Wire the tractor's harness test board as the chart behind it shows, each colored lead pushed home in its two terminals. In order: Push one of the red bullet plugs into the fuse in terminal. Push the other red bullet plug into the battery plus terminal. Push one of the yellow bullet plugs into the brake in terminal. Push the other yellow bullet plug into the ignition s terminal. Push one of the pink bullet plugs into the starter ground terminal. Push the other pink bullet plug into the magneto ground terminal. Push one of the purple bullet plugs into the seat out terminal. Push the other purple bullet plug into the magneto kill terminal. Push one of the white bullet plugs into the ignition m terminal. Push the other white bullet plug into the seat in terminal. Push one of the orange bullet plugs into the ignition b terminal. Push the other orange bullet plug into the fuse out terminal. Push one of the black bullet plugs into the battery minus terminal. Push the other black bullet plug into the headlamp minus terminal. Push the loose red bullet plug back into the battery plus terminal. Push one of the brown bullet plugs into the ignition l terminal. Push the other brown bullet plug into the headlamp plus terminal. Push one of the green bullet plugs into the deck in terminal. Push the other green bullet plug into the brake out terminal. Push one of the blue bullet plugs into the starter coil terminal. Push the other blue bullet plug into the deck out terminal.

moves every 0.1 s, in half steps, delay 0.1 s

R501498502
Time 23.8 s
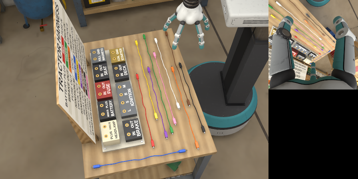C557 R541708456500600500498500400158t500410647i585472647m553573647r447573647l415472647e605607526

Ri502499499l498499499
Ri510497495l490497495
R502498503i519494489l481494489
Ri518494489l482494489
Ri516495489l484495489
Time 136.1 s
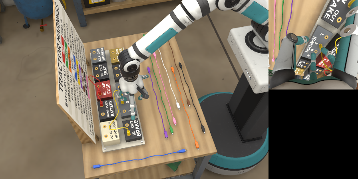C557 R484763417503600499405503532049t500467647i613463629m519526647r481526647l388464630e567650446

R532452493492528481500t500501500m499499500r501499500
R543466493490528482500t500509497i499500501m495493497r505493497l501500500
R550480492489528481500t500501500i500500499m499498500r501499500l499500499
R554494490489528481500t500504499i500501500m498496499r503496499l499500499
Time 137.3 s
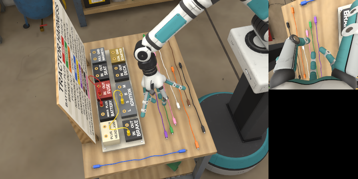C557 R517764408527588460452548573040t500472647i613464629m516522646r484522647l389464631e574641453

R547532490482528491500
R544534490480528492500
R541538489480528492500
R538544489481528493500
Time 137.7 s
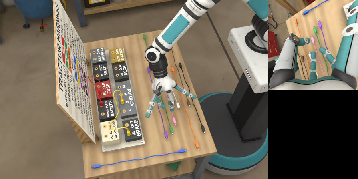C557 R526772404522579443472561574040t500472647i613464629m516522646r484523647l389464631e573641454

R530546487481528493500
R519536489485522496500
R511524495489514498500
R504510499
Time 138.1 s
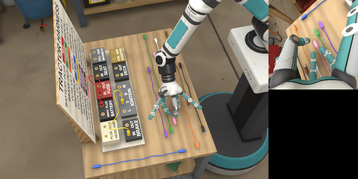C557 R530780401514571431486570570040t500472647i613464629m516522646r484523647l389464631e569645455

R501502502498502501500
hold
hold
R503508493
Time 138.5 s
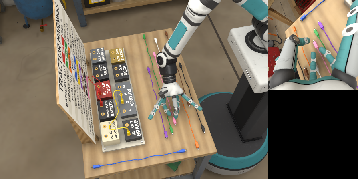C557 R530780401513571431486570570040t500472647i613464629m516522646r484523647l389464631e569646455

R504518485
R505520482500498500500
R506518484
R504512492500498500500
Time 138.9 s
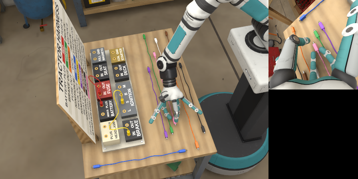C557 R531785397514571431486570570040t500472647i613464629m516522646r484523647l389464631e566649452

R503508501
hold
R503502501
R503502501
Rm500503501
